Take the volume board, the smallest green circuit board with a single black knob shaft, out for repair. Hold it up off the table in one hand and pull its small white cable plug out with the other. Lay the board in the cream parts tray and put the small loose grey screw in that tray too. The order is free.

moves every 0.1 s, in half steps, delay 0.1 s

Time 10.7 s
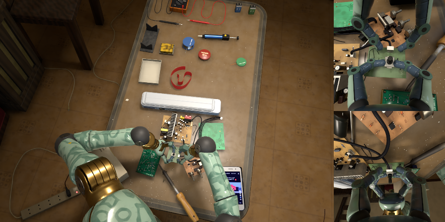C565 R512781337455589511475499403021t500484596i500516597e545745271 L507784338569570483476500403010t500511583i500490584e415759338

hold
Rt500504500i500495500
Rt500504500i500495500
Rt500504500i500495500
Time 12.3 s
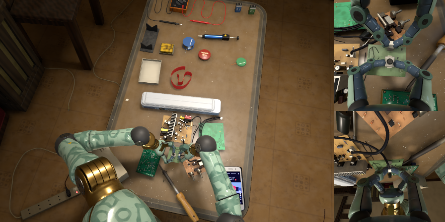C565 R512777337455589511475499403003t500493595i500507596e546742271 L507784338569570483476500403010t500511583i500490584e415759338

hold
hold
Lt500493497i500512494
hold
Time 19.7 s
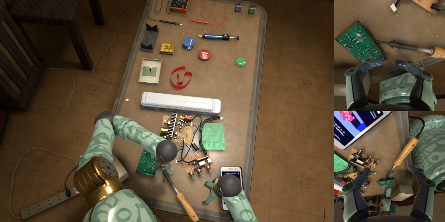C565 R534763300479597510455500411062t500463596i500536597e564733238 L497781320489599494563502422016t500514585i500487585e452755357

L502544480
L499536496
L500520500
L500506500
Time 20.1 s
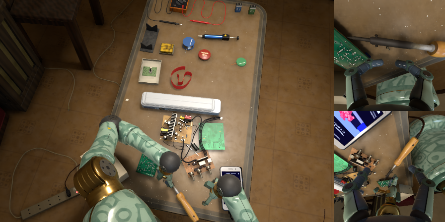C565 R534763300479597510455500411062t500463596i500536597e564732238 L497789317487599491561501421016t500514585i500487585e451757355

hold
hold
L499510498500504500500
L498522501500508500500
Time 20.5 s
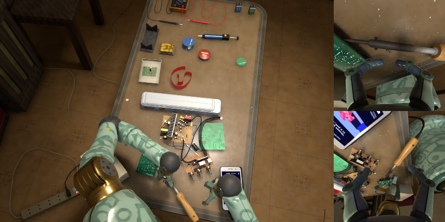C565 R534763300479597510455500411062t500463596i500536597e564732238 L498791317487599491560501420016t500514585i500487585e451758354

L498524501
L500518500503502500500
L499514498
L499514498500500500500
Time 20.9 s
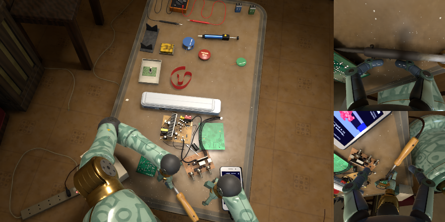C565 R534763300479597510455500411062t500463596i500536597e564732238 L497795317487599493558502418016t500514585i500487585e450759354

hold
hold
Lt500497500i500505500
hold
Lt500497500i500505500
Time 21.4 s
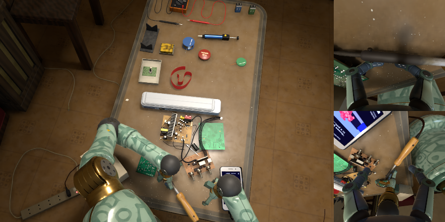C565 R534763300479597510455500411062t500463596i500536597e564732238 L497796317487599492558501418011t500511584i500490585e450759353

Lt500497500i500505500
Lt500497500i500505500
Lt500497500i500505500
Lt500497500i500505500
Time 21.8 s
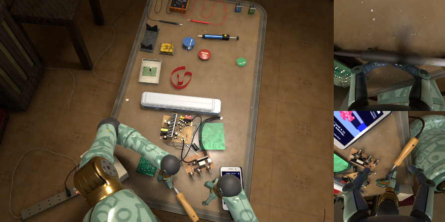C565 R534763300479597510455500411062t500463596i500536597e564732238 L497796317487599492558501418002t500508584i500495585e450759353

Lt500496500
Lt500496500
Lt500499499i500503498
Lt500498497i500507495
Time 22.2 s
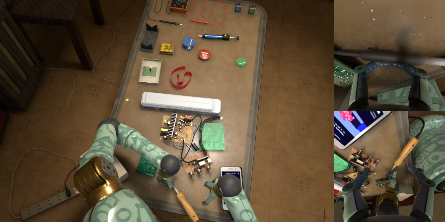C565 R534763300479597510455500411062t500463596i500536597e564732238 L498796317487599492558501418000t500506585i500496585e450759353

hold
Lt500496498
L499492498i500506496
L499484498
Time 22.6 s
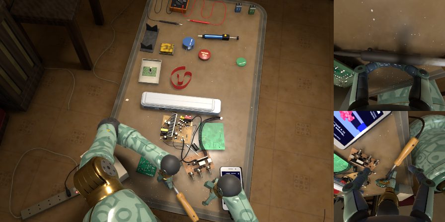C565 R534763301479597510455500411062t500463596i500536597e564732238 L497796317487599492558501418000t500507584i500497585e450759353

L500480500
L500478500
L499474498
L499472498
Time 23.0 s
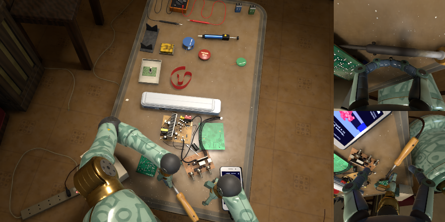C565 R534763300479597510455500411062t500463596i500536597e564732238 L497791317487599492558501418000t500506584i500497585e451758354

L500482500
hold
L499498498
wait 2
L498482507
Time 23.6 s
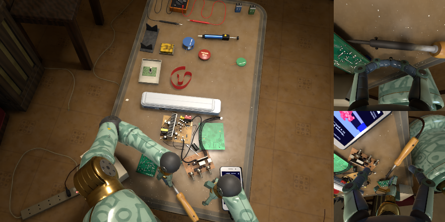C565 R534763300479597510455500411062t500463596i500536597e564732238 L497789317487599492558501418000t500506584i500497585e452758355

L497464518
L494452539502496499500e489454530
L489448561505490496500e470432538
L485466582509482495500e448432531
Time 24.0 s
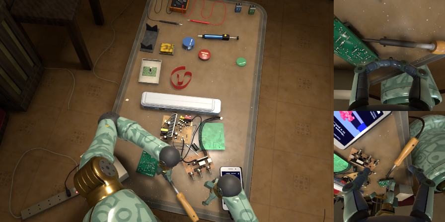C565 R534763301479597510455500411062t500463596i500536597e564732238 L497781324488599493560502420000t500506584i500497585e448748360

L483488598510476494500
L482498603510474494500
L483500605512474493500
L483500605512474493500
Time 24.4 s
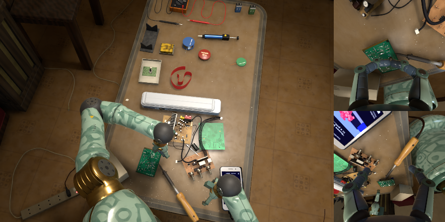C565 R534763301479597510455500411062t500463596i500536597e564732238 L493778346493600498573504432000t500506584i500497585e434736363

L481500605512472493500
L482500603512472493500
L482500603512474493500
L482500603513474494500
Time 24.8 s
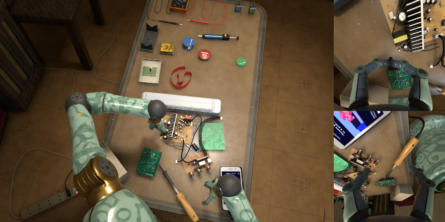C565 R534763301479597510455500411062t500463596i500536597e564732238 L490779369498600506586505449000t500506584i500497585e427728362

L482498603515474493500
L484500602514474491500
L484500602512474493500
L484504602512474493500
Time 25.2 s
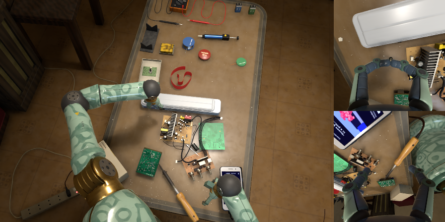C565 R534763301479597510455500411062t500463596i500536597e564732238 L486779393502599516595504468000t500506584i500497585e428729363

L484512602510476494500
L485522601509480495500
L484530594507486496500
L486534580506490498500
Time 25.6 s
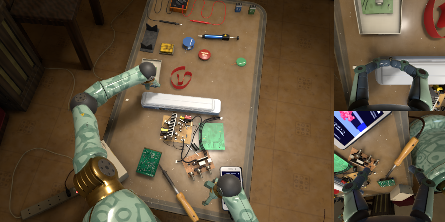C565 R534763301479597510455500411062t500463596i500536597e564732238 L483783416503597523599501485000t500506584i500497585e437736364

L487536563506492498500
L493534535
L498532510
L497526500
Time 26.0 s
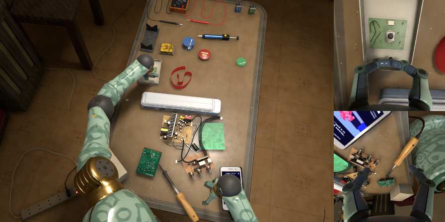C565 R534763301479597510455500411062t500463596i500536597e564732238 L481792428503597526599500489000t500506584i500497585e447740364

L497518497500498500500
L499508496
L500500497
hold
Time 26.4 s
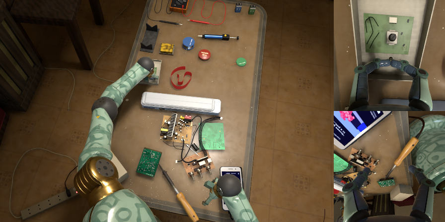C565 R534763301479597510455500411062t500463596i500536597e564732238 L481795428503597525599500490000t500506584i500497585e448741363

hold
Lt500498499i500504498
Lt500500501i500501500
Lt500502500i500498500
Lt500505500i500495500
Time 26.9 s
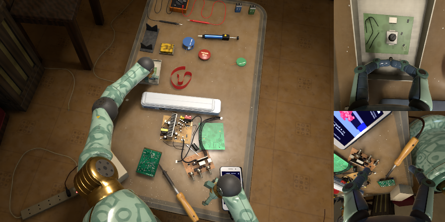C565 R534763301479597510455500411062t500463596i500536597e564732238 L481795428503597525599500490000t500506584i500497585e448741363

Lt500508500i500491500
Lt500508500i500490500
Lt500507500i500491500
Li500495500
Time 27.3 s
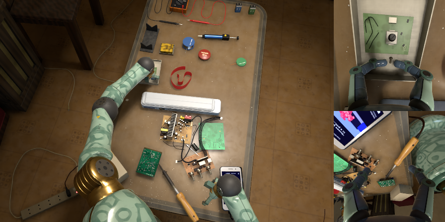C565 R534763301479597510455500411062t500463596i500536597e564732238 L481795428503597525599500490014t500514584i500489584e448741363

L497488497t500503501i500499500
L499472496t500499501
L501456492t500500501i500499501
L501442486498502501500t500507505i500491505
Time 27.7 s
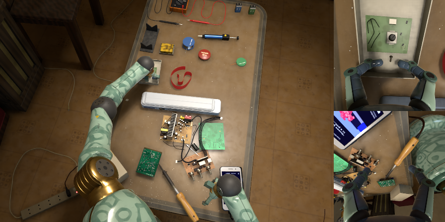C565 R534763301479597510455500411062t500463596i500536597e564732238 L481792428503597525599500490019t500516585i500486584e445739364

L504428476494502502500t500517506i500481507
L507418465490502501500t500518505i500479506
L509416458487502500500t500513503
L509420461488502502500e491470505
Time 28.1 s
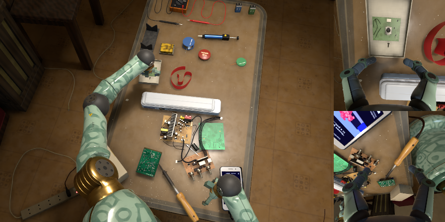C565 R534763301479597510455500411062t500463596i500536597e564732238 L483776422502598520599500488052t500532591i500469592e440733365

L507434468490502501500
L505454475493502501500t500501500
L503474485
L501488494
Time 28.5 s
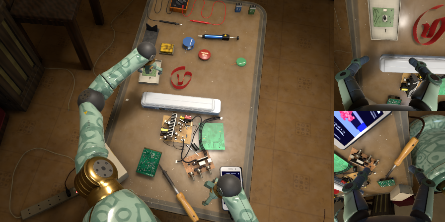C565 R534763301479597510455500411062t500463596i500536597e564732238 L484764416502599514599500487061t500536592i500464592e439729366

hold
hold
hold
hold
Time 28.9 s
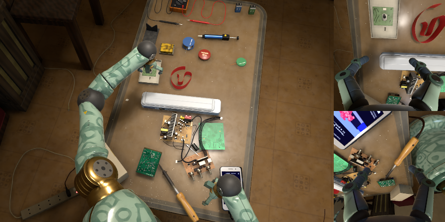C565 R534763301479597510455500411062t500463596i500536597e564732238 L484763416501599514599500487061t500536592i500464592e439729366

hold
hold
hold
hold
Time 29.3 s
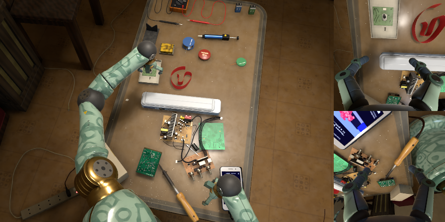C565 R534763301479597510455500411062t500463596i500536597e564732238 L484763416501599514599500487061t500536592i500464592e439729366

hold
hold
hold
hold
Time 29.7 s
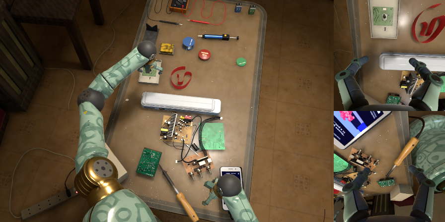C565 R534763301479597510455500411062t500463596i500536597e564732238 L484763416501599514599500487061t500536592i500464592e439729366

done
